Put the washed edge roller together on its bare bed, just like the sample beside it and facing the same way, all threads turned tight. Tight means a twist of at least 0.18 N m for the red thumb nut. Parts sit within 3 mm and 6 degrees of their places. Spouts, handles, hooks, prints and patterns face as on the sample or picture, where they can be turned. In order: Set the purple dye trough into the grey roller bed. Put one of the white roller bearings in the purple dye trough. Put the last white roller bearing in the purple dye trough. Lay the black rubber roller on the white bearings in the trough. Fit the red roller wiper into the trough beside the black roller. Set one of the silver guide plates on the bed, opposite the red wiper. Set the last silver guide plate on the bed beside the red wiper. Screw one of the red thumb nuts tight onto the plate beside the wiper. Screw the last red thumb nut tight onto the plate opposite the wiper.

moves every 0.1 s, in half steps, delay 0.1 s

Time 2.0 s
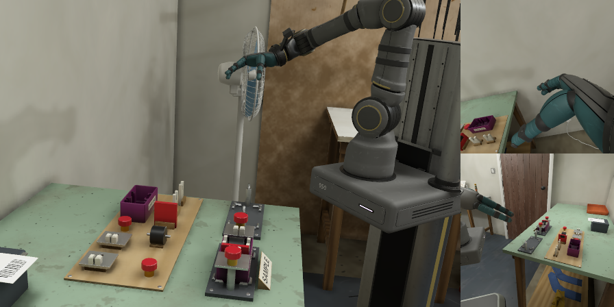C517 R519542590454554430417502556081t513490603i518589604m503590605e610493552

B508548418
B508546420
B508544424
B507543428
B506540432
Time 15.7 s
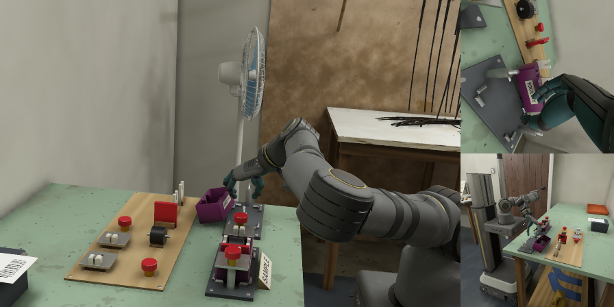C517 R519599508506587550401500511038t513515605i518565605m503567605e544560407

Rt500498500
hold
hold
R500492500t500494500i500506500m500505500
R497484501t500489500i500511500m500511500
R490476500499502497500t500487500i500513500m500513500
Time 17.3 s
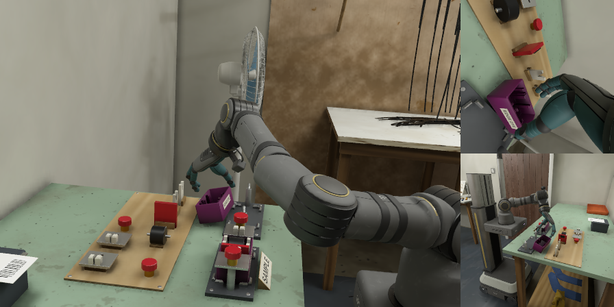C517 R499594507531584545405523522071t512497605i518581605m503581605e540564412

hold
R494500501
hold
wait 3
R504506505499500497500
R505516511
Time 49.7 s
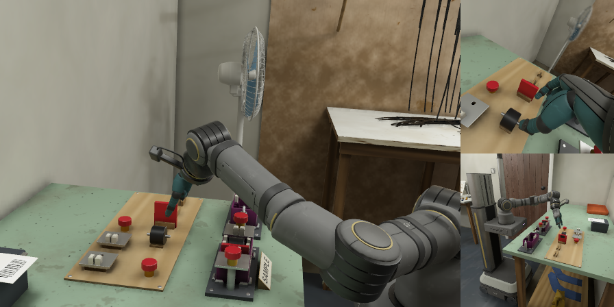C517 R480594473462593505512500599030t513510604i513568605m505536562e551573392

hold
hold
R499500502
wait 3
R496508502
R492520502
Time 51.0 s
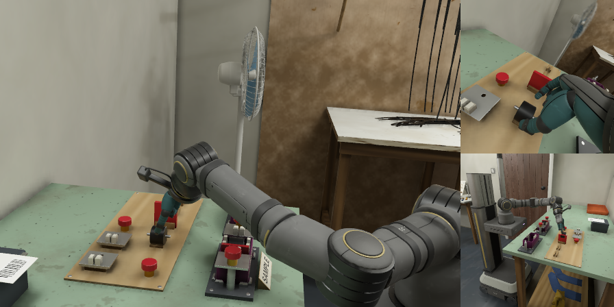C517 R475604473462592504511500599030t513510604i513568605m505536562e550578394

R489528502
R493516503
Re498510503
R499504502
hold
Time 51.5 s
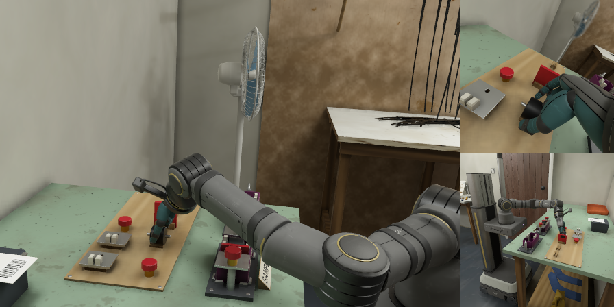C517 R473608473462592504511500599030t513510604i513568605m505536562e549580395

hold
hold
Rt500506500i500494500
Rt500511500i500489500
Rt500504500i500496500
Rt500499500
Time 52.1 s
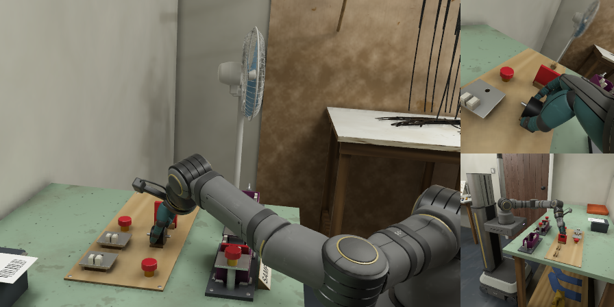C517 R473608473462592504511500599022t513515605i513562605m505536562e549580395

Rt500504499i500496499
Rt500511498i501489498m500500498
Rt501517497i502484497m500500497
Rt501516497i502485497
R500494500t501517497i502485497m500500497
R500486500i501485496m500500497
R501470503
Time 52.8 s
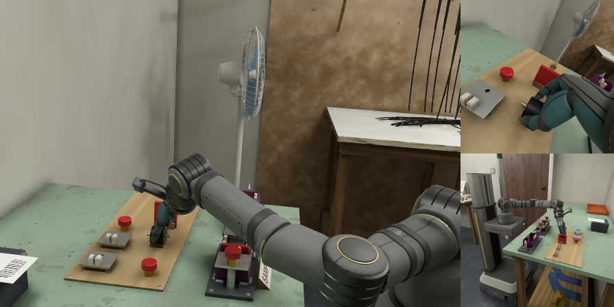C517 R473608473462592504511500599020t513516604i513561605m505537558e549580395

R502454504i501484496m500500497
R507438507
R515424513e497464505
R527422524m500500498e495468507
R541430535e501466503
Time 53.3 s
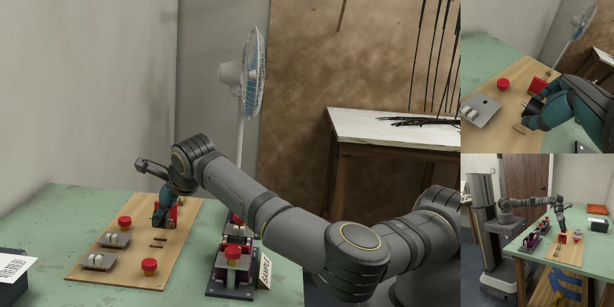C517 R475596474462592504511500599020t513516605i512561605m505537555e549574395

R556446546e502470501
R570462557m500501498e502474501
R585476568
R598488579
R608496586
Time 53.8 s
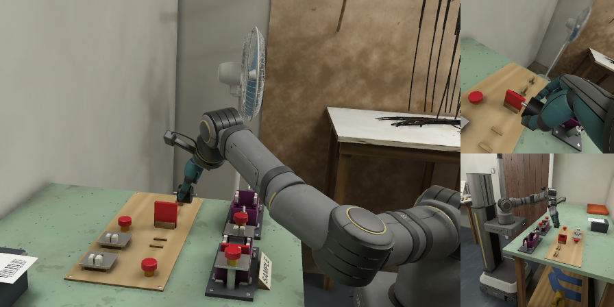C517 R487588484462592504511500599020t513516605i512561605m505538553e549569395

R614500592e494468515
R613504590e490466525
R610510587e486468531
R598520577
R580530564
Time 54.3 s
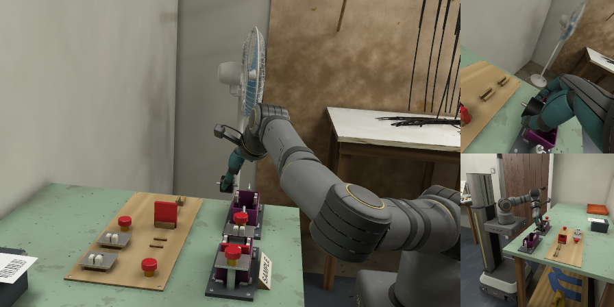C517 R509589501462592504511500599020t513516605i512561605m505538552e548562399

R556534546
R536532529
R520524516
hold
hold
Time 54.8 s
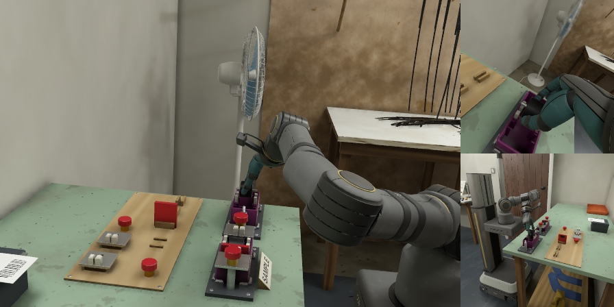C517 R518595509462592504511500599020t513516605i512561605m505538552e546559403

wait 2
R499500502
R499504502501498498500
R499508502499496497500
R499512502
R499512502
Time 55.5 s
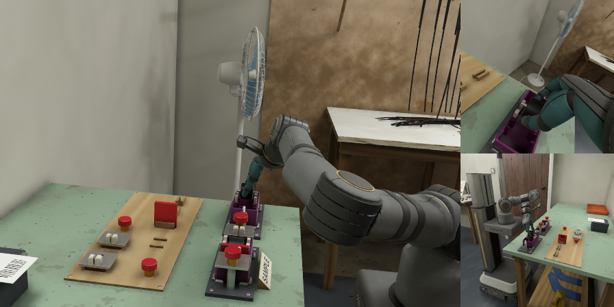C517 R519596509463593504510500599020t513516605i512561605m505538552e546559403

R500512500
R500512500t500516496i503484496
R500510500
R499510502
R499510502
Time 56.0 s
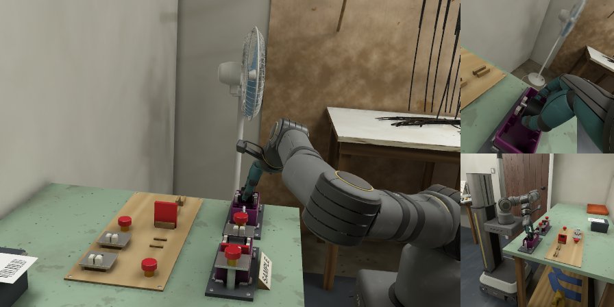C517 R519598509463593504510500600020t512516604i513561605m505538552e546559404

R500512500
R500512500
R500512500
R499512502
R499512502e497510501
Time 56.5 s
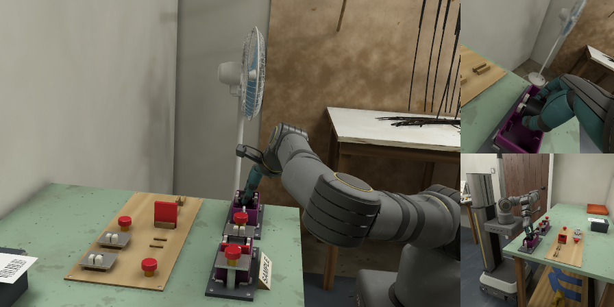C517 R519601509463593504510500600020t512516604i513561605m505538552e546560403

hold
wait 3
Rt501508499i501492499
R500498500t500501500i500499500
R502492501t500499500i500501500
R502482501t500498500i500501500
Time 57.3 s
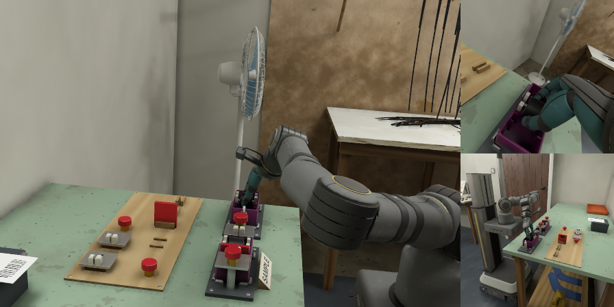C517 R519602509463593504510500600022t512515604i513562605m505538552e545561403

R502466501500498500500t500498500i500502500
R498452499501496498500t500497500i500502500
R488444492500486493500t500492500i500508500m500499504
R477444487500476486500t501490500i500511500m500500505
R464452482500462476500m500500506e501478513
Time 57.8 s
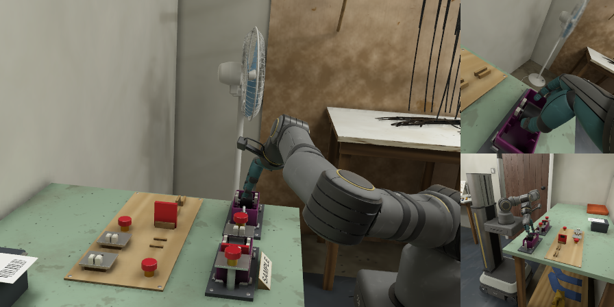C517 R518595509464593503507500600027t512512604i513565605m505537553e546558404

R453464477502450470500m500500505e499480516
R445474474505442465500m500500504e499482516
R442482472508440464500m500499504e498486513
R440490471509438465500i500501500e499490509
R440496471514438466500
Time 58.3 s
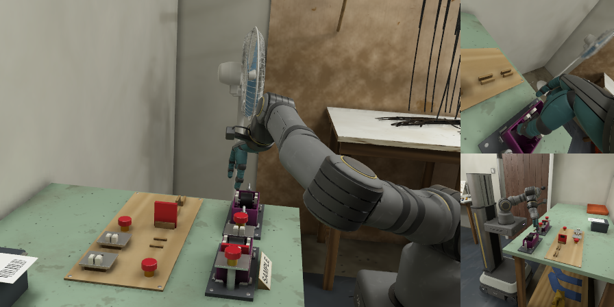C517 R510588504484599496475500597040t513503604i513574605m505537561e546554406

R438498470517438468500
R439500468519438469500
R439502468522438471500
R439502468524440473500e503506492
R441502466527440475500e503510488
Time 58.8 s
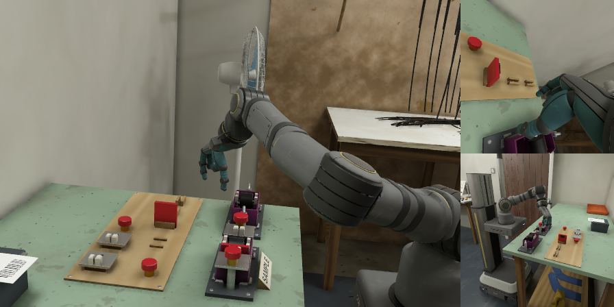C517 R498588497509599508433500575040t513503604i513575605m505536562e546554406

R441504466529440476500e505508486
R443504466531438480500e507506483
R443504466531438483500e508506481
R443504466533438487500
R443504466534442489500
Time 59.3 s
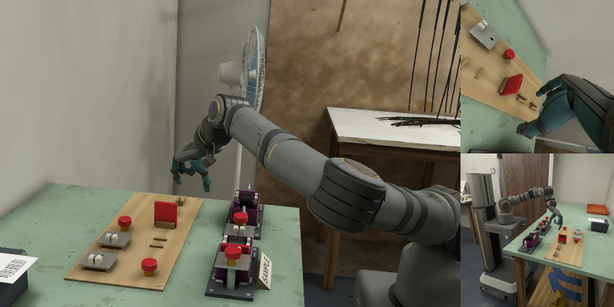C517 R486588492515593533409500541040t513503604i513575605m505536562e547555403

R443504466530450492500
R445504467523462494500
R453502473514476497500
R465502481
hold
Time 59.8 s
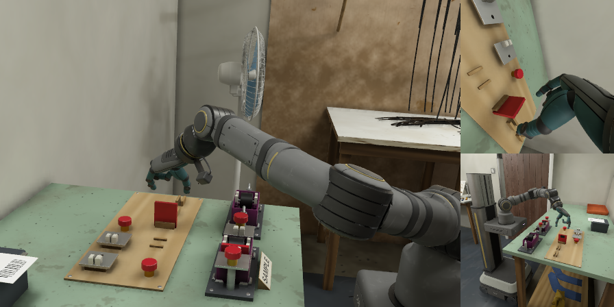C517 R476589486507585552401500514040t513503604i513575605m505536562e548556401

R491500496
hold
hold
hold
R500508507
R501518513
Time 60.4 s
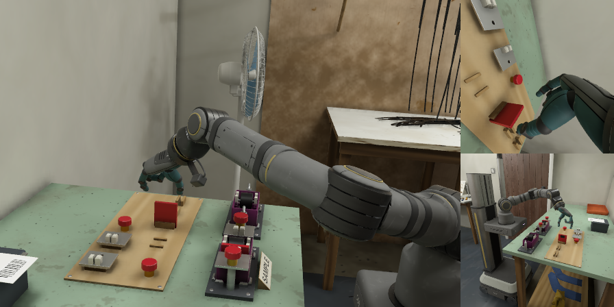C517 R473589485506585553401500512040t513503604i513575605m505536562e548556401

R503534524e490514508
R503546531
R505550532
R504544529
R503534524
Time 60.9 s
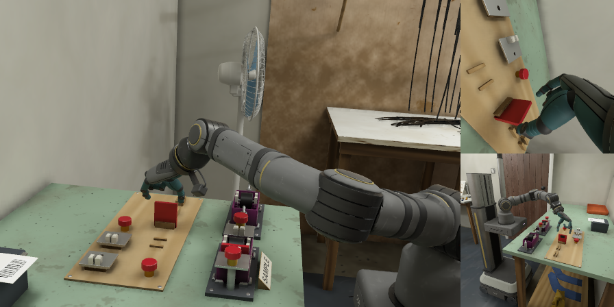C517 R474596489506585552401500512040t513503604i513575605m505536562e546558403

R502524518
R502516511
R501508506
hold
hold
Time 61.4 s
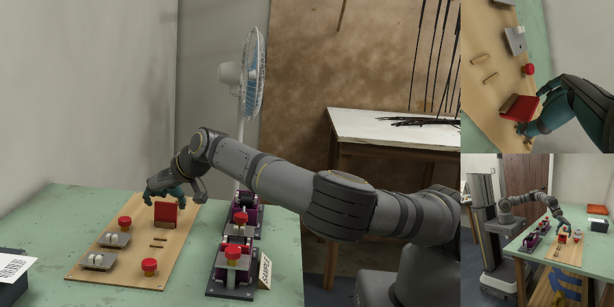C517 R474601492506585553401500512040t513503604i513575605m505536562e545559405

hold
Rt500505500i500494500
Rt500511500i500489500
Rt500503500i500497500
Rt500508500i500493500m500500498
Rt501514499i501487499m500500497
Rt501518498i501482498
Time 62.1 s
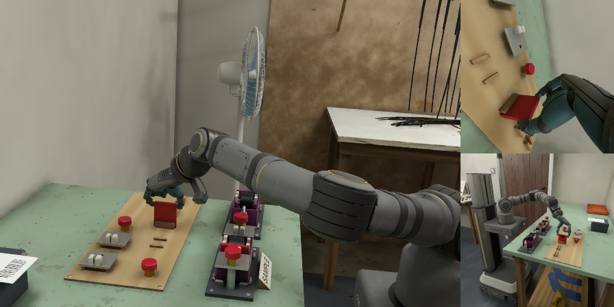C517 R474601492506585553401500512031t513509605i513569606m505536562e545559405

R500494500m500500497
R500486500t501519497i502481497m500500497
R500472500
R501456503m500500497
R505444503e505482503
R514436505e506480502
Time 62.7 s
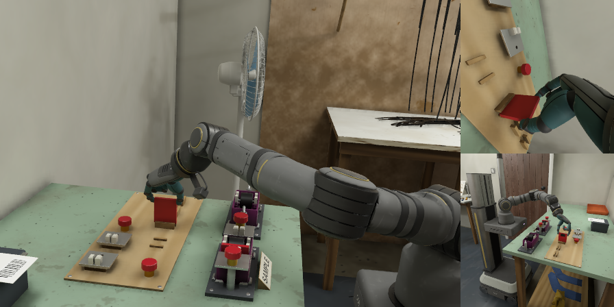C517 R474596492506585552401500512029t513511605i513568606m505536556e546557405

R527436506i501481496m500500498e511476498
R542446509e515472493
R559458514e521470488
R577472519m500501499e524470483
R595486521500498500500e528468480
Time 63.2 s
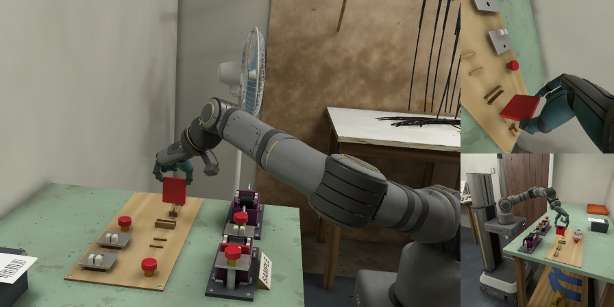C517 R480586493506585553401500512029t513510605i513567605m505536554e548553404

R613498526e531466480
R623506529e532466481
R626512528e531466487
R617512527e526470491
R602510521e519476496
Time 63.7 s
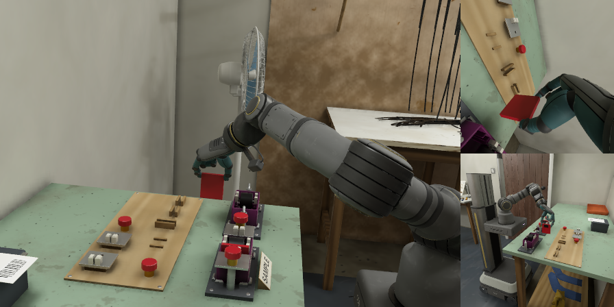C517 R504585498505585553401499510029t513510605i513567605m505537553e555545400

R578508517499500497500
R557506512
R535504509
hold
hold
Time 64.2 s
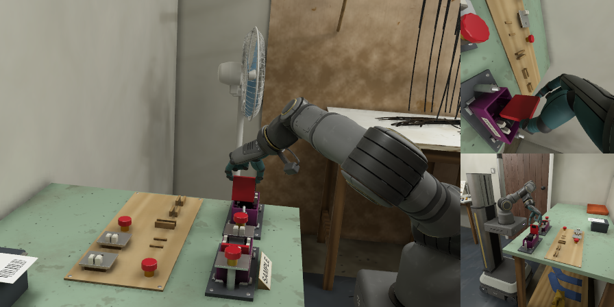C517 R518586501506585553401500510029t513510605i513567605m505537553e557542400

hold
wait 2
R501504503
R501508503498498499500
R501512503
R501512503
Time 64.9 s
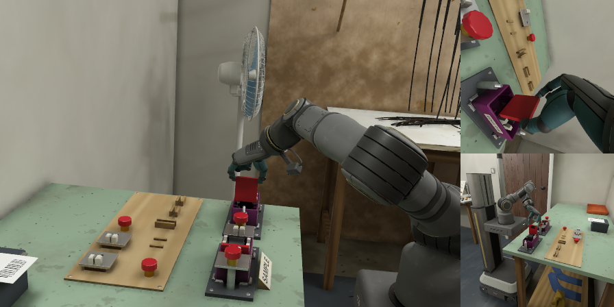C517 R518587502506585553401501510029t513510605i513567605m505537553e557542400

R501510503500500500500
R502510501
R500512500
R500514500
R499514502
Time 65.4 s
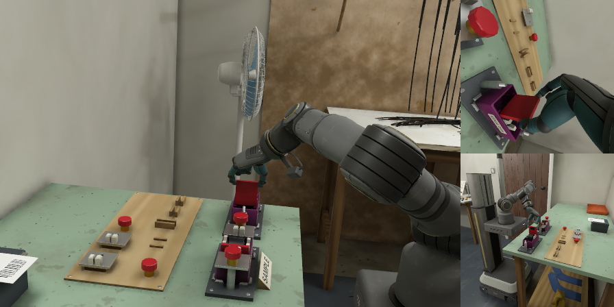C517 R518589502506585552400501510029t513510605i513567605m505537553e556542401

R499514502
R499514502
R500514500
R500516500
R500516500
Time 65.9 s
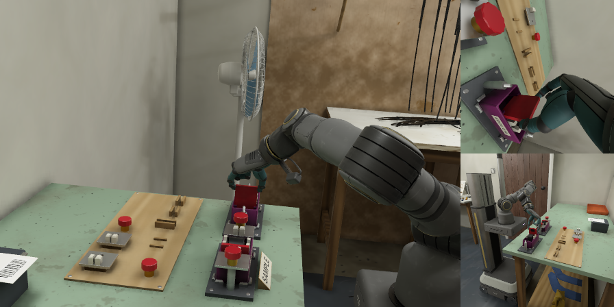C517 R518592502506585552400501510029t513510605i513567605m505537553e556542401

R499514502
R499514502
R499514502
R500514500
R500514500
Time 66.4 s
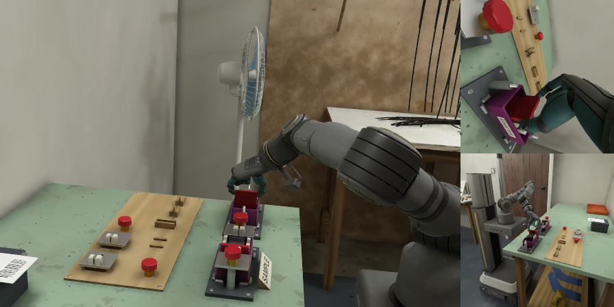C517 R518595502506585553400501510029t513510605i513567605m505537553e555543401

R500514500
R499516502
R499514502
R501510503
hold
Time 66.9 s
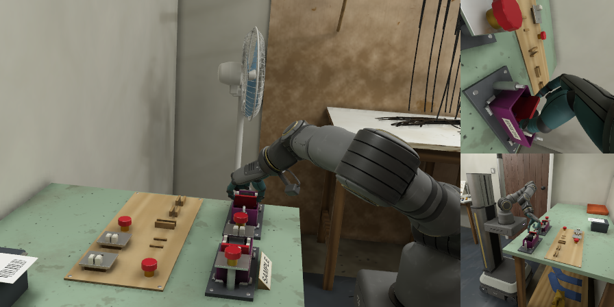C517 R518598502506585553400501510029t513510605i513567605m505537553e555543401

hold
hold
Rt500515498i502486498m500501499
R500498500t500505500i501495500m500500499
R498490499t500499500i500501500m500499500
R499480497t500498500m500499501
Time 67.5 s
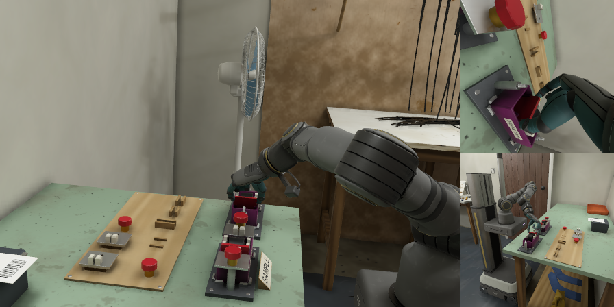C517 R518599502506585553400501510030t513510605i513568605m505538553e555543402

R496466495t500498500i499502500
R490454486t500498500i500502500
R472450471t500495500i500506500m500500501e517508475
R451452454t500491500i500510500m500500505e518516466
R428464436497500501500e516528460
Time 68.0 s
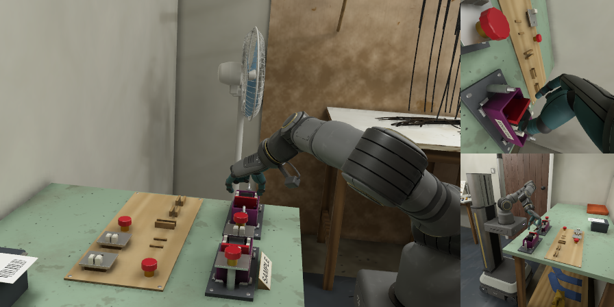C517 R517592500506585552400501510035t513507605i513571605m505537554e557543399

R409474421m500500505
R399486411494500501500m500500505
R392494407494502501500
R391498408494502501500
R389500407494500501500e492544483
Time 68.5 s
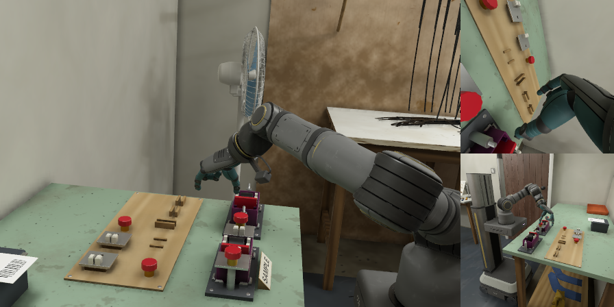C517 R498587483506586550401501510047t513498605i512580605m505536562e560550391

R389500407494500501500
R389500407494500501500
R390500405493500503500
R390500405
R391502408495500504500e468536519
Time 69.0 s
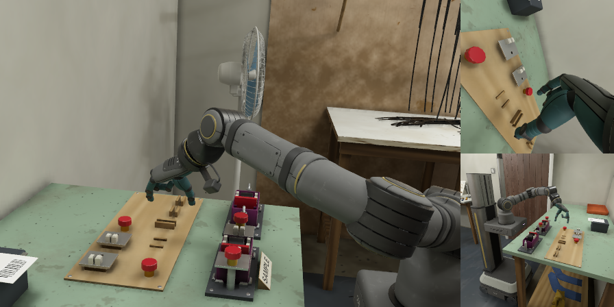C517 R477587465506588547401501511047t513498605i512580605m505536562e557557390

R391508408494500501500
R398520415494500501500
R408532422494500501500
R426544437496500502500
R444548454
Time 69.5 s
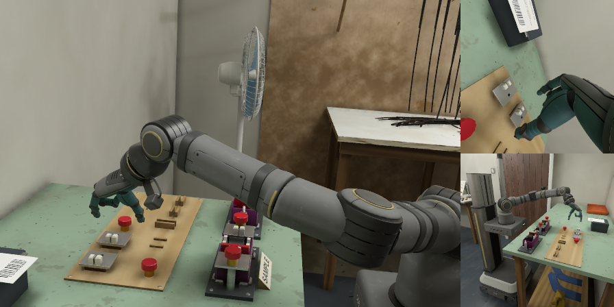C517 R456590447506589545401501511047t513498605i512580605m505537562e550563396

R464544471
R478532483
R488520492
hold
hold
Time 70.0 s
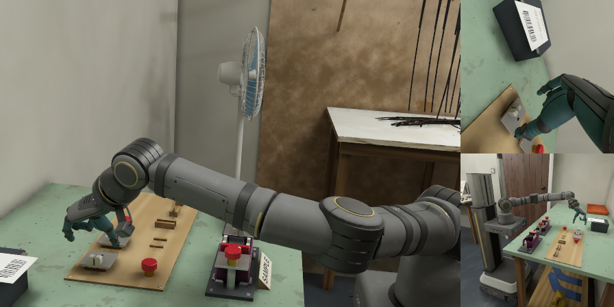C517 R448598441505590544401500511047t513498605i512580605m505537562e547567399

hold
hold
R501506506
R502516511
R502534518
R502548526e498522499
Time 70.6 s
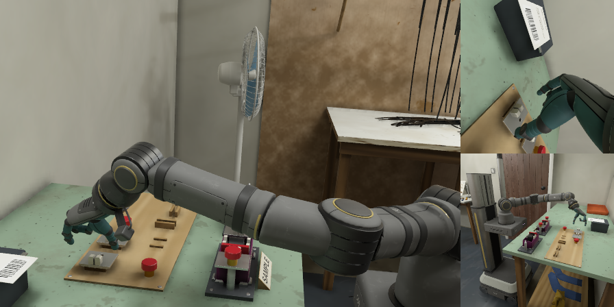C517 R448599441505590544401500511047t513498605i512580605m505537562e547568399

R502552526e498526499
R503546524e498524499
R504536519
R501528516
hold
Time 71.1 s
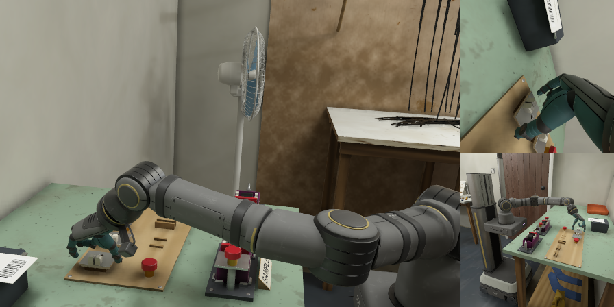C517 R449608446505590544401500511047t513498605i512580605m505537562e546572399

hold
R501502503
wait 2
Rt500504500i500495500
Rt500510500i500490500
Rt500511500i500489500
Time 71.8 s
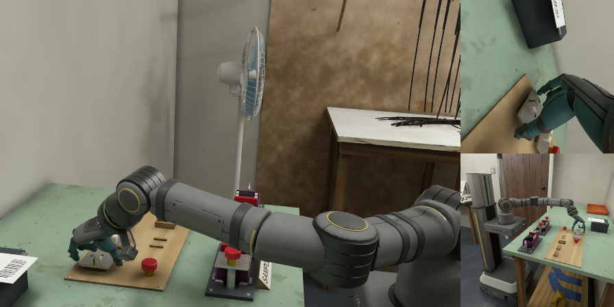C517 R449610446505590544401500511044t513500605i512577606m505537562e546573399

Rt500509500i500496500
Rt500501500i501498500
Rt500508500i501490500m500500498
Rt501515499i502481498m500500497
Rt501519498i502479497
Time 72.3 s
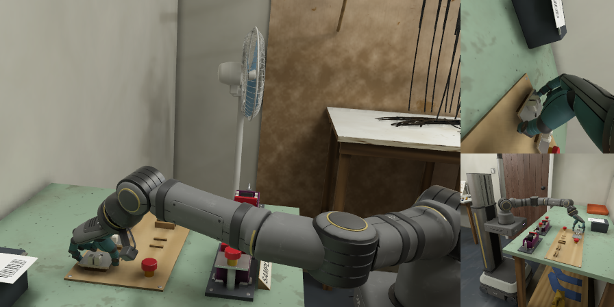C517 R449610446505590544401500511036t513506605i513572606m505537561e546573399

Rt501521498i502479497m500500497
Ri501479497m500500497
R501496503t501522497
R501486503m500500497
R501472503
R503454502
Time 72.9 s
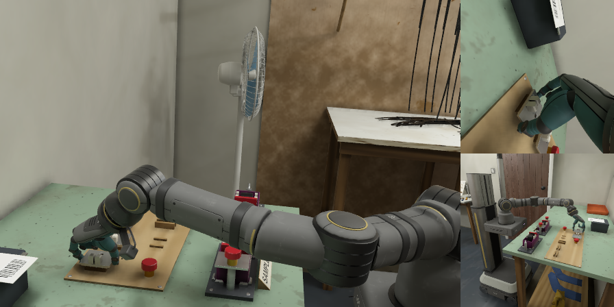C517 R449609447505590544401500511035t513506605i512570605m505537556e546572399

R509438508m500500498
R518422520
R533422537e511462495
R552432555t501521498m500501499e515462489
R570452575e519466484
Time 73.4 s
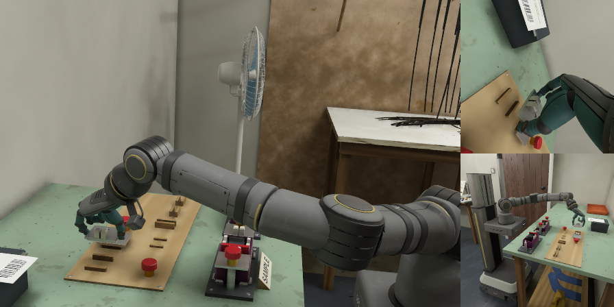C517 R452596450505590544401500511035t513506604i512570605m505537554e547566399

R586474590e522464481
R595490602e523464484
R601500608e517462492
R602504609e514460500
R604506610e508460510
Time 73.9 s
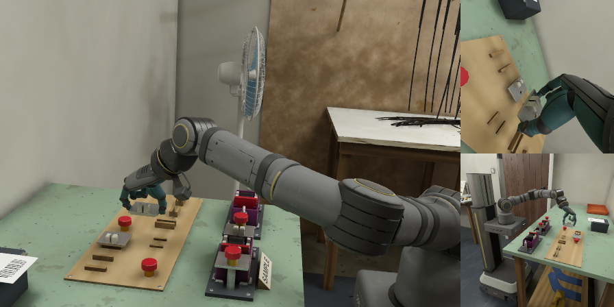C517 R469592468504590544401500511036t513506605i512570605m505538553e551559396

R604506610e502458521
R604506610e497462529
R604506610e491462538
R604506610e488464545
R602504609e484464555
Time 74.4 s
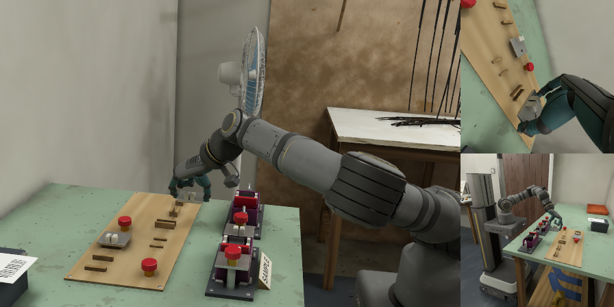C517 R492593492504590544401500511036t513506605i512570605m505538553e551549402

R602504609e483466564
R602504606e481470570
R597504603
R588504592
R574502580
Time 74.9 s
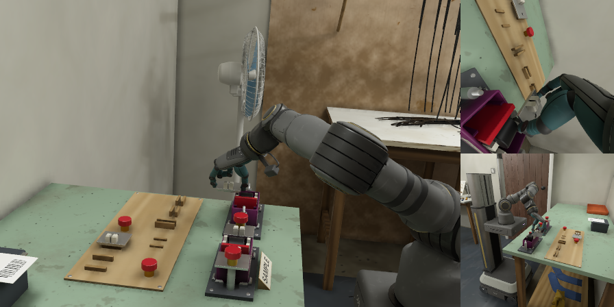C517 R510594511505590544401500511036t513506605i512570605m505538553e548544412

R557502561
R541502543
R525500527
hold
hold
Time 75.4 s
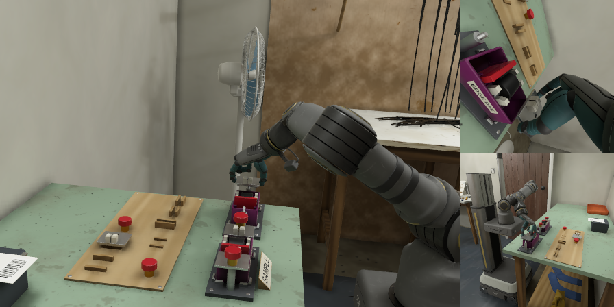C517 R520595521505590544401500511036t513506605i512570605m505538553e547541423

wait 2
R500500500
R500504500498500499500
R500508500497498498500
R500510500
R499512502
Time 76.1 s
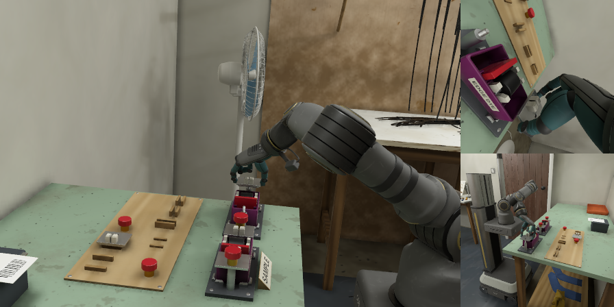C517 R520596522505590543401501511036t513506605i512570605m505538553e547541424

R500510500
R500510500
hold
hold
hold
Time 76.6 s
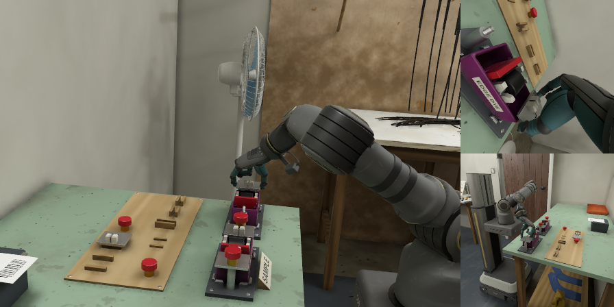C517 R520598522505590543401501510036t513506605i512570605m505538553e546541425

hold
R499502502
R499504502
R499508502e494508501
R500510500
R500512500
R500510500
